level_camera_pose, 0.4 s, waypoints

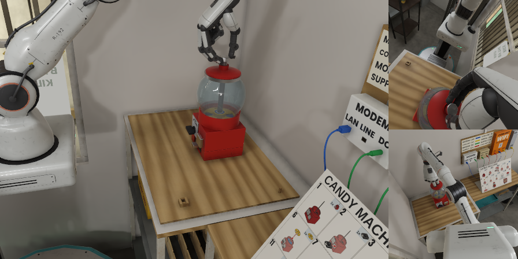R 114 343 1049, 33 94 2, -94 33 -10, 22, tips 16 44 176, 34 85 176, 9 91 178, -15 62 79, -31 60 72. Base. Camera 701, 3 51 86, 100 -5 0
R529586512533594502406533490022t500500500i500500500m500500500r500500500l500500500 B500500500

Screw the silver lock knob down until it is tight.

R528586513532595492408533522006t512530490i498492498m500483494
